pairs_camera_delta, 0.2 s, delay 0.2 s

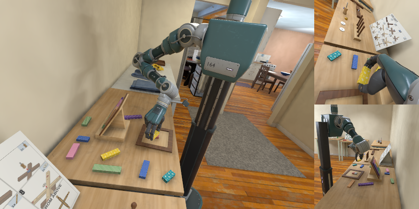R -14 140 702, -16 88 45, -51 31 -80, 55, tips 15 10 124, 23 80 126, 7 81 125, -10 41 56, -22 41 51. Base. Camera 577, 16 -88 -44

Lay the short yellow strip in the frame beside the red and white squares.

position x=-39 y=-9 z=+43 rotation rx=-2.5 ry=+15.2 rz=+7.8 grip=-15 thumb thumb_x=+0 thumb_y=+10 thumb_z=-1 index index_x=+0 index_y=-5 index_z=+0 middle middle_x=+0 middle_y=-4 middle_z=-1 ring ring_x=+0 ring_y=+2 ring_z=-1 little little_x=+0 little_y=+0 little_z=+0 | base forward=+0 left=+0 turn_left=+0.0
